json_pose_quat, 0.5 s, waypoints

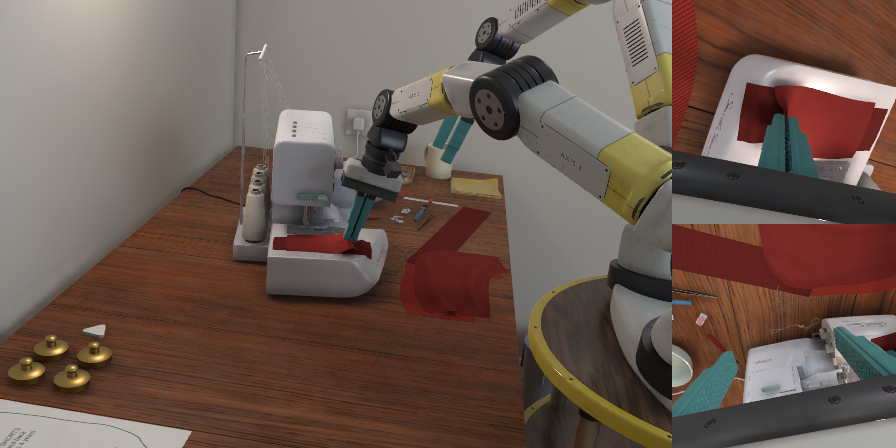R 462 -612 246, 33 7 -94, -20 98 0, 110. L 619 -364 117, 25 5 -97, 95 19 26, 3. Camera 435 1094 682, 14 -93 -35, -98 -17 7
{"right": {"position": [0.462, -0.612, 0.246], "rotation": [0.170, -0.098, 0.980, 0.016], "gripper": 0.110}, "left": {"position": [0.619, -0.364, 0.117], "rotation": [0.084, 0.629, 0.766, 0.099], "gripper": 0.003}}

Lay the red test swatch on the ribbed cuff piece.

{"left": {"rotation": [0.082, 0.629, 0.767, 0.099], "gripper": 0.045}}
